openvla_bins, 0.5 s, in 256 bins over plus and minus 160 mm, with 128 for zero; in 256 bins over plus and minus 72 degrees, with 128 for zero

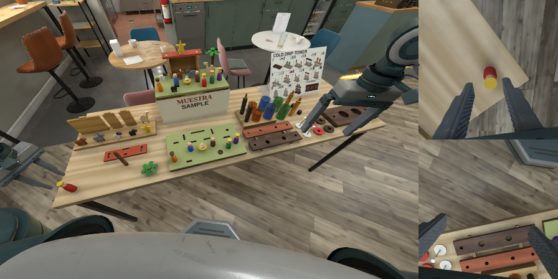R 396 -32 474, 0 61 80, -99 -9 7, 128. L -609 158 547, 1 61 80, -25 77 -59, 45. Base. Camera 638, 0 -60 -80

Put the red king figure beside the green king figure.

128 128 128 128 128 128 255 129 128 128 128 128 128 89 128 128 128
